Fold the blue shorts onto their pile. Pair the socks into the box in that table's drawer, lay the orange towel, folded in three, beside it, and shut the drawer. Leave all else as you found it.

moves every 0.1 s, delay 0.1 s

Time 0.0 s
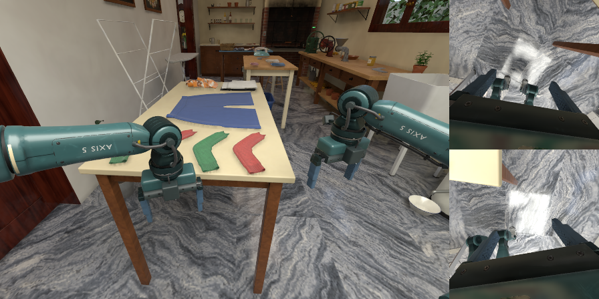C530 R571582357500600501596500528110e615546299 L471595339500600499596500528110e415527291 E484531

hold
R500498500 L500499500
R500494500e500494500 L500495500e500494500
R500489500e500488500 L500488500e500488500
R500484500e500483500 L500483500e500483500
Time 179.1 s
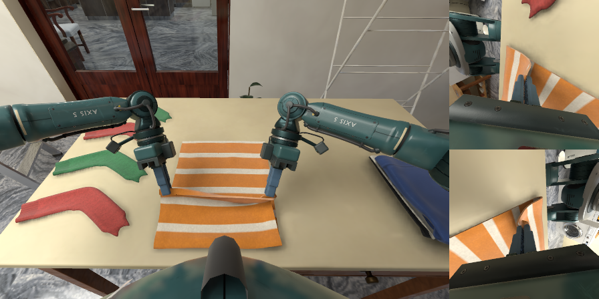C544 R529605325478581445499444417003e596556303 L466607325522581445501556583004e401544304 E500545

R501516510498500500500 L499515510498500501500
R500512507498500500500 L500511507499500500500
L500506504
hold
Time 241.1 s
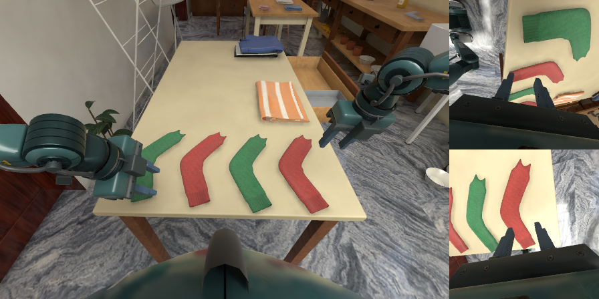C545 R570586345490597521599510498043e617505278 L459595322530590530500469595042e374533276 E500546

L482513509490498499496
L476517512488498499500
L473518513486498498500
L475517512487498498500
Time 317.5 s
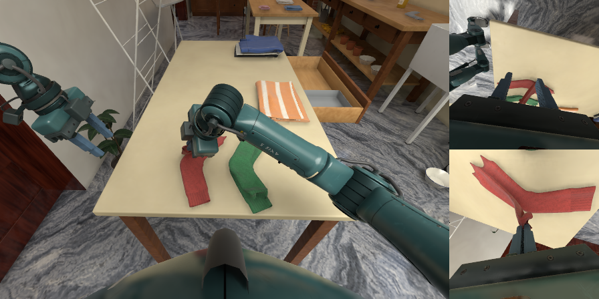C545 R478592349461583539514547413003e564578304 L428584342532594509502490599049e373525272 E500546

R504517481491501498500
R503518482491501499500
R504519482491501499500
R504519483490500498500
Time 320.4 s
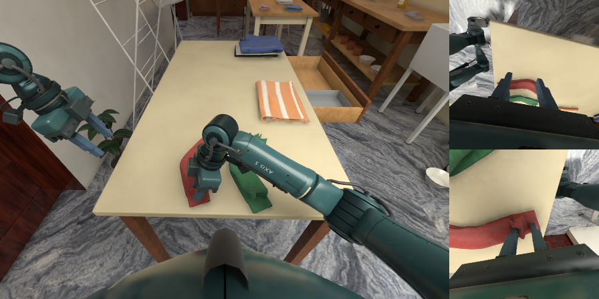C545 R481615329469595494518500402032e562587297 L428583342532594509502490599049e373525272 E500546

R501500496
hold
hold
hold
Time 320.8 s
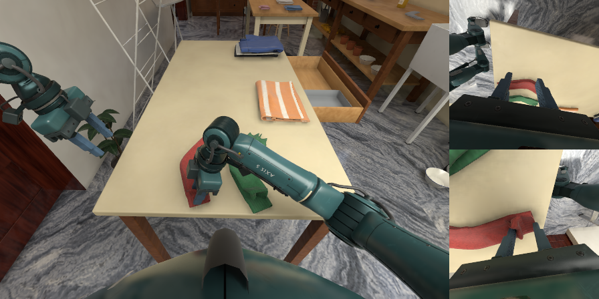C545 R482615327468595494518500402037e562588296 L428583342532594509502490599049e373525272 E500546

R501496496
R502491493 L501500500
R504485493 L503500500
R506479495500501500505 L505501501499500499500
R510472498500502500500e511486511 L508502504
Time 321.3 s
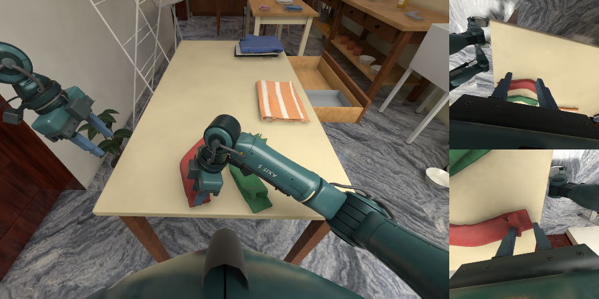C545 R483611325468595494517500402037e563587297 L429583342532594509502490599049e373525273 E500546

R515469500500504500506e518478515 L512504506499500500504
R519476502499504500500e520482511 L517505508499501501500
R522487505499504500506e521488505 L521506510499502501507
R525494512500504500500e522491501 L526508513498502500500
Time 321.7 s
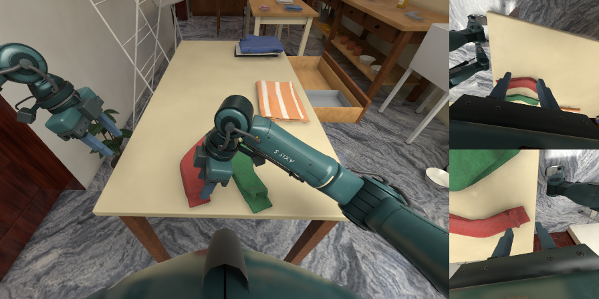C545 R490600325468595496512500401051e572580301 L435585345532594507503492600056e377524280 E500546

R528496518500504499506 L530509515498503500504
R529497523500504499500 L533511516498503500500
R529498526500504500506 L535513517499503500504
R525499527500504500500 L536514516499503501500
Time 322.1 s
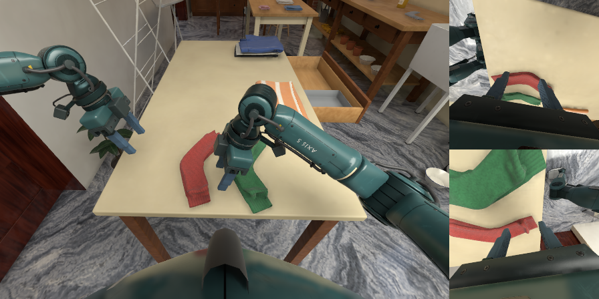C545 R500598331469595498507500400059e578578301 L446589350532595503507495600060e384524289 E500546

R521500527500504499500 L534515514498503501500
R515502526500505499500 L531516512
R510505525500504500500 L529518509499502500500
R507511524500504500500 L527521507499503500500e524506518
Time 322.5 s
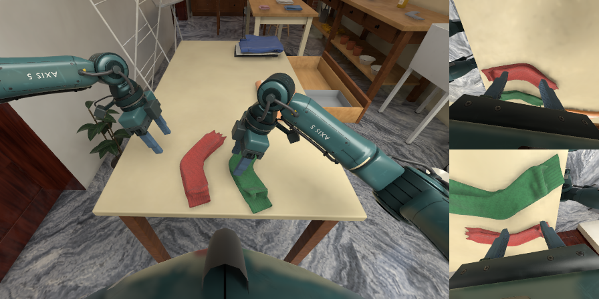C545 R510598344469595500499500400065e583574301 L462596356531595499511498599064e398527303 E500546

R505516524500504500500 L526523507499503500500e524510517
R504519522 L522523505499502500500e521511514
R502518518501502500500 L518520504
R501514513501502500500 L512515502500501500500
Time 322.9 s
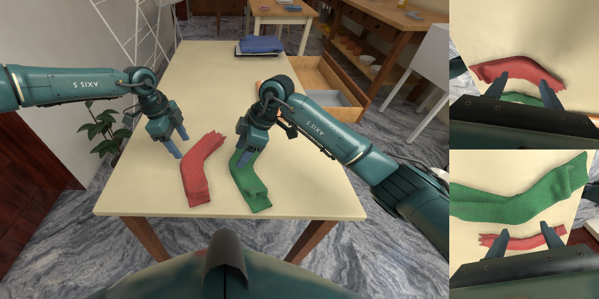C545 R512605354468595501495499400065e581574302 L473606359531595495515500599064e407531309 E500546

R501510509 L508511501
R500505505500501500500 L505506501500501500500
hold
R500500500
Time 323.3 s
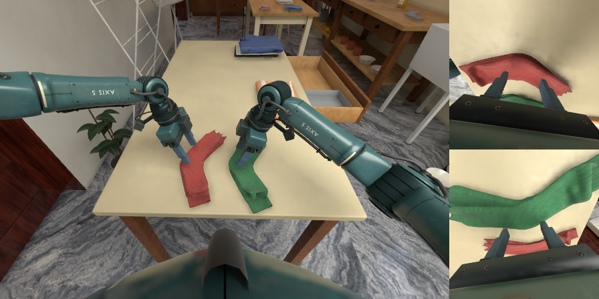C545 R512608357468595501493499400065e579575302 L476610359531595495516500599064e410533310 E500546

hold
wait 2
R501502500 L501502499
R503505499 L503505499
R504508498 L506509498
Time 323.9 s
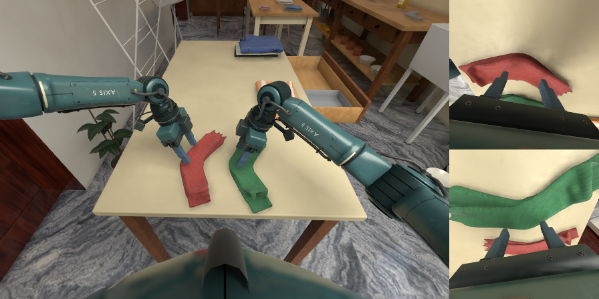C545 R512609357468595502493500400065e580575302 L476610359531595495516500599064e410533310 E500546

R505509498501500499500 L507510498
R504508498 L507509498
R503506498 L505507499
R502504499
